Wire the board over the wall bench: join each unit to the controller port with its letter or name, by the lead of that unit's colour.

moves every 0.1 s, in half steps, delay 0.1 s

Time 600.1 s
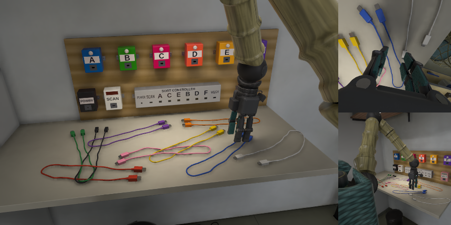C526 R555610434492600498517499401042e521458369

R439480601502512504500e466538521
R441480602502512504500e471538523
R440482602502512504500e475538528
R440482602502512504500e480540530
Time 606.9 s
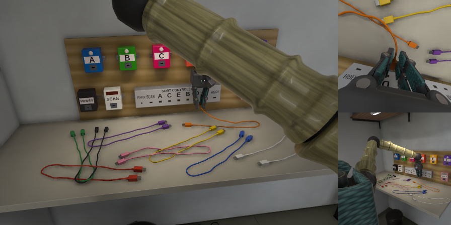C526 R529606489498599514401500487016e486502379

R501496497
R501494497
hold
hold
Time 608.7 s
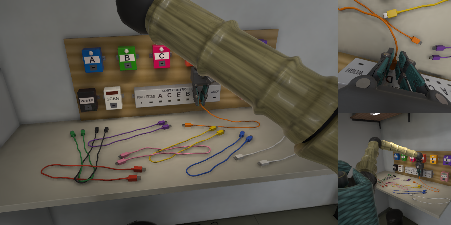C526 R530605493498599514401500487016e487504382

R500498509
R498496512
R498496512
R498496516
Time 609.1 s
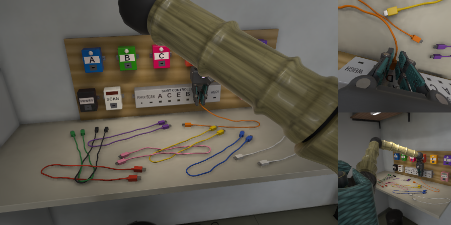C526 R529605495498599512401500487016e488505384

R498496516
R500498500502500499500
R499498498504500500500
hold
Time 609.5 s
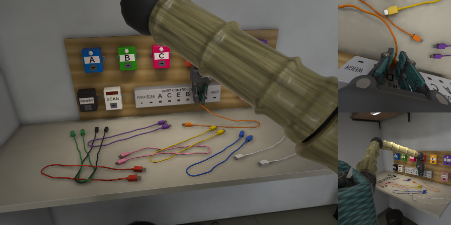C526 R529605495498599511401500487016e489505384

hold
hold
hold
R501496497503502501500
R500496496
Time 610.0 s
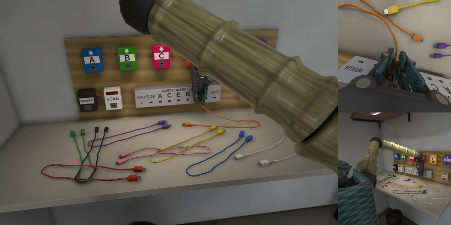C526 R529605495498599513401500487016e488504383

R500494496502500499500
hold
hold
R500494500
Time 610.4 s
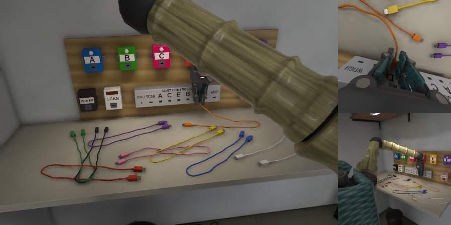C526 R529605495498599513401500488016e488504383

R501494506504500500500
R500494511
R500494515
R498494520
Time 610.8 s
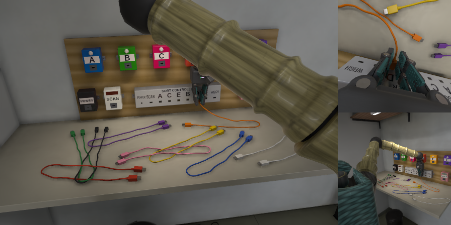C526 R529605495498599513401500488016e489504384

R498494525
R497496528511500500500
R495496528
R497496528
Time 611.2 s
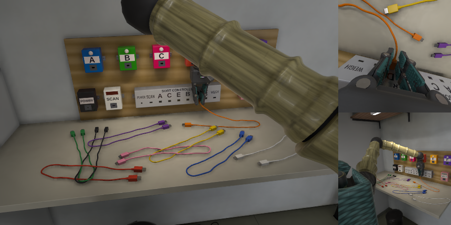C526 R529605496498599513401500488016e489505385

R498496525
R498496512507500501500e495500493
R500496500504500500500
R500496496
